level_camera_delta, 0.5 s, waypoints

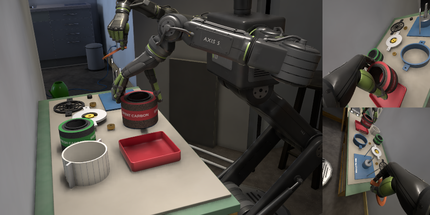R -176 290 1415, 0 100 1, -29 1 -96, 5, tips 15 31 125, 17 56 127, 7 45 63, -10 43 56, -22 42 51. L -76 322 869, -1 100 3, 98 1 -20, 96, tips 15 10 124, 21 -103 125, 4 -102 126, -12 -98 122, -27 -99 105. Base. Camera 486, -2 38 93, 100 4 0

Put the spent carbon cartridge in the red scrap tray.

R500500499500500500495t501515496i502484494m500500501r500500500l500500500 L517538443500501500487t499475504i499514503m500509500r501503501l499501500 B500500500
